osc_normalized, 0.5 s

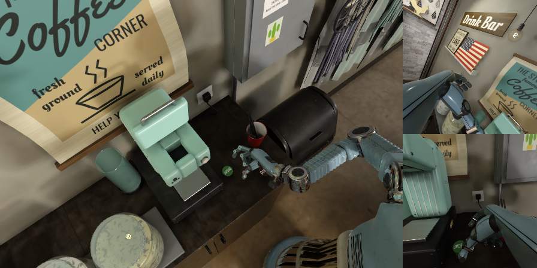R 455 -308 109, 61 32 -73, 51 -86 5, 45, tips 16 42 127, 16 136 127, 7 69 81, -9 63 72, -20 61 63. L 437 189 743, 23 -90 -37, -96 -28 7, 108, tips 16 -23 126, 25 -155 127, 7 -155 127, -11 -156 122, -28 -156 103. Camera 446 111 1190, 15 -44 -88, -98 -16 -9

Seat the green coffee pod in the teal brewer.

[-0.005, -0.110, -0.198, 0.035, 0.074, -0.165, 0.18, 0.000, 0.000, 0.000, 0.000, 0.000, 0.000, 0.000, 0.000, 0.000, 0.000, 0.000, 0.000, 0.000, 0.000, 0.000, 0.000, -0.001, 0.000, 0.000, 0.000, 0.000, -1.00, 0.000, 0.000, 0.000, 0.000, 0.000, 0.000, 0.000, 0.000, 0.000, 0.000, 0.000, 0.000, 0.000, 0.000, 0.000]
